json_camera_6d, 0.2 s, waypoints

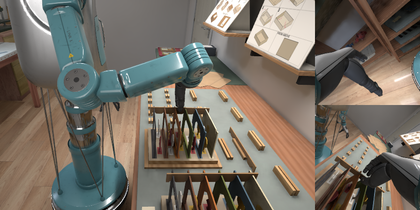R 76 2 689, -3 85 53, 2 -53 85, 15, tips 15 32 124, 21 62 126, 4 62 125. L -337 33 1410, -7 87 49, -97 6 -23, 96, tips 15 12 123, 21 -106 124, 4 -106 125. Base. Camera 1317, 5 -87 -49
{"right": {"position": [0.076, 0.002, 0.689], "rotation": [-0.999, -0.032, 0.003, 0.020, -0.527, 0.850], "gripper": 0.015, "thumb": [0.015, 0.032, 0.124], "index": [0.021, 0.062, 0.126], "middle": [0.004, 0.062, 0.125]}, "left": {"position": [-0.337, 0.033, 1.410], "rotation": [0.227, 0.487, -0.843, -0.972, 0.055, -0.229], "gripper": 0.096, "thumb": [0.015, 0.012, 0.123], "index": [0.021, -0.106, 0.124], "middle": [0.004, -0.106, 0.125]}, "base": [0.000, 0.000, 0.000]}

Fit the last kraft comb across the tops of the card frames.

{"right": {"position": [0.085, -0.013, 0.677], "rotation": [-0.998, -0.049, 0.034, 0.054, -0.525, 0.850], "gripper": 0.015, "thumb": [0.015, 0.032, 0.124], "index": [0.021, 0.062, 0.126], "middle": [0.004, 0.061, 0.125]}, "left": {"position": [-0.337, 0.033, 1.410], "rotation": [0.227, 0.487, -0.843, -0.972, 0.055, -0.229], "gripper": 0.096, "thumb": [0.015, 0.012, 0.123], "index": [0.021, -0.106, 0.124], "middle": [0.004, -0.106, 0.125]}, "base": [0.000, 0.000, 0.000]}
